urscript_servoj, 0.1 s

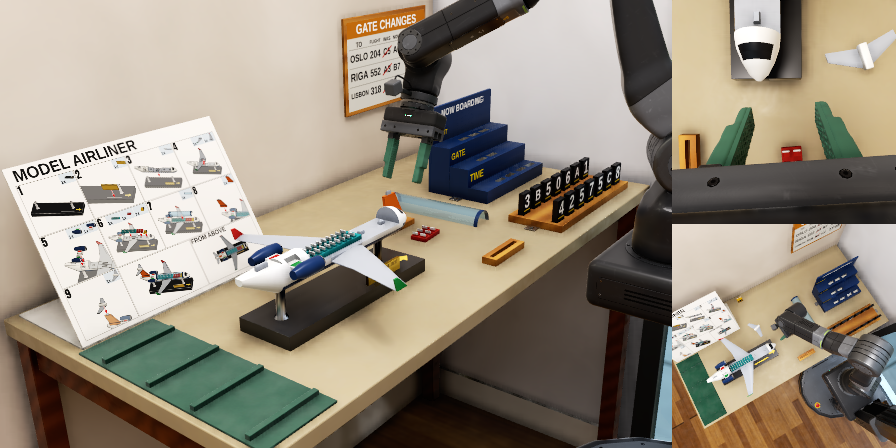R joints -27 30 87 27 56 98, 488 245 157, -3 41 -91, 100 8 0, 54. Torso joints 422. Base. Camera -342 1382 596, 62 -70 -36, -76 -65 -4
servoj([-0.4640, 0.5287, 1.5222, 0.4794, 0.9751, 1.7045])
rq_move(130)
set_torso([0.422])
set_base([0.000, 0.000, 0.0000])

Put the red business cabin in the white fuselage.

servoj([-0.3610, 0.5295, 1.5489, 0.4828, 1.0006, 1.5947])
